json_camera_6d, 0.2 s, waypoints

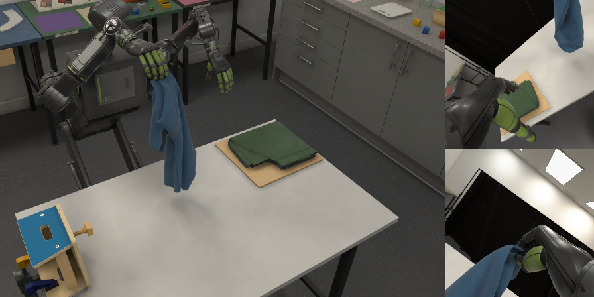R -192 -228 1513, 41 90 12, 56 -15 -81, 3, tips 15 41 123, 22 60 126, 3 58 125, -13 52 122, -27 54 109. L -28 -265 2015, -5 79 62, -56 -53 64, 96, tips 15 12 123, 21 -106 124, 4 -106 125, -13 -107 122, -28 -104 102. Base. Camera 1315, 5 -79 -62
{"right": {"position": [-0.192, -0.228, 1.513], "rotation": [0.717, -0.404, 0.568, 0.561, -0.149, -0.814], "gripper": 0.003, "thumb": [0.015, 0.041, 0.123], "index": [0.022, 0.060, 0.126], "middle": [0.003, 0.058, 0.125], "ring": [-0.013, 0.052, 0.122], "little": [-0.027, 0.054, 0.109]}, "left": {"position": [-0.028, -0.265, 2.015], "rotation": [-0.829, 0.311, -0.464, -0.557, -0.533, 0.637], "gripper": 0.096, "thumb": [0.015, 0.012, 0.123], "index": [0.021, -0.106, 0.124], "middle": [0.004, -0.106, 0.125], "ring": [-0.013, -0.107, 0.122], "little": [-0.028, -0.104, 0.102]}, "base": [0.000, 0.000, 0.000]}

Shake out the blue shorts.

{"right": {"position": [-0.192, -0.229, 1.513], "rotation": [0.717, -0.406, 0.567, 0.560, -0.150, -0.815], "gripper": 0.000, "thumb": [0.019, 0.068, 0.110], "index": [0.020, 0.042, 0.119], "middle": [0.005, 0.049, 0.122], "ring": [-0.013, 0.052, 0.121], "little": [-0.027, 0.054, 0.109]}, "left": {"position": [-0.028, -0.266, 2.015], "rotation": [-0.829, 0.311, -0.464, -0.557, -0.533, 0.637], "gripper": 0.096, "thumb": [0.015, 0.012, 0.123], "index": [0.021, -0.106, 0.124], "middle": [0.004, -0.106, 0.125], "ring": [-0.013, -0.107, 0.122], "little": [-0.028, -0.104, 0.102]}, "base": [0.000, 0.000, 0.000]}
